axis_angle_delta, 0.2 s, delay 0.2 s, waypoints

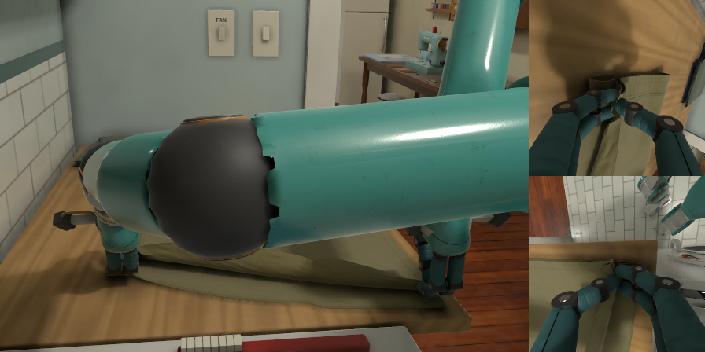R 251 104 32, 19 -27 -94, -77 56 -31, 0, tips 0 -4 141, 12 6 145, -12 6 145. L 607 376 34, 55 -34 -76, 62 -44 65, 0, tips 0 5 141, 12 -7 144, -12 -7 144. Base. Camera -53 730 412, 68 -66 -33, -69 -72 2

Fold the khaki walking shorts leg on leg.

right position: -0.6 0.3 0.0; rotation: 0.54 0.84 0.00 3.1; gripper: 1.8; thumb: 0.0 -1.5 0.4; index: 0.0 1.2 0.2; middle: 0.0 1.1 0.2
left position: -0.6 0.5 0.1; rotation: 0.62 0.78 0.00 5.4; gripper: 1.9; thumb: 0.0 1.6 0.5; index: 0.0 -1.2 0.3; middle: 0.0 -1.1 0.3
base: 0.1 0.0 0.0
